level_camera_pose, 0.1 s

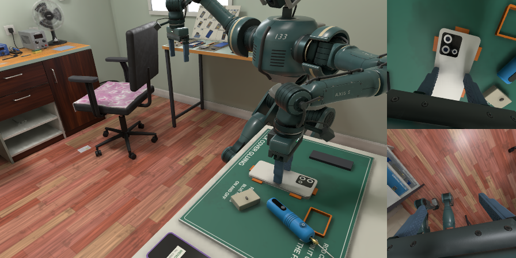R -78 299 1176, 0 100 0, -54 0 84, 110. L 211 457 555, 0 100 -1, -60 0 -80, 52. Base. Camera 492, -3 49 87, 100 5 0
R481575544500600500446500584110 L553614389500600499440500420052 B500500500

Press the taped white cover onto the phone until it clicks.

L553614389500600499440500420049
